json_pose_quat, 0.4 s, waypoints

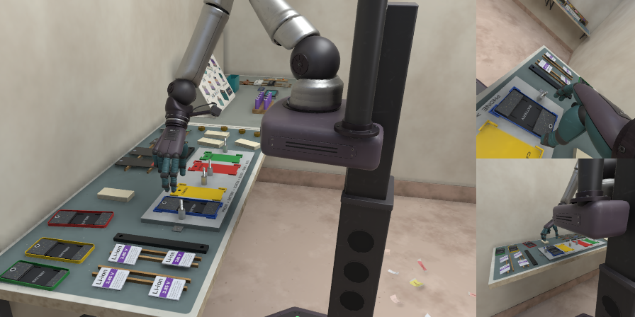R 383 107 98, 0 1 -100, -15 99 1, 83, tips 15 -2 124, 23 95 126, 6 96 125, -10 40 66, -21 39 59. Base. Camera -99 981 573, 31 -87 -39, -94 -34 1
{"arm": {"position": [0.383, 0.107, 0.098], "rotation": [0.001, 0.074, -0.997, -0.006], "gripper": 0.083, "thumb": [0.015, -0.002, 0.124], "index": [0.023, 0.095, 0.126], "middle": [0.006, 0.096, 0.125], "ring": [-0.010, 0.040, 0.066], "little": [-0.021, 0.039, 0.059]}, "base": [0.000, 0.000, 0.000]}

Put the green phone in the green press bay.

{"arm": {"position": [0.409, 0.157, 0.098], "rotation": [0.000, 0.070, -0.998, -0.006], "gripper": 0.071, "thumb": [0.015, 0.005, 0.124], "index": [0.023, 0.091, 0.126], "middle": [0.006, 0.090, 0.125], "little": [-0.021, 0.039, 0.060]}, "base": [-0.001, 0.000, 0.000]}
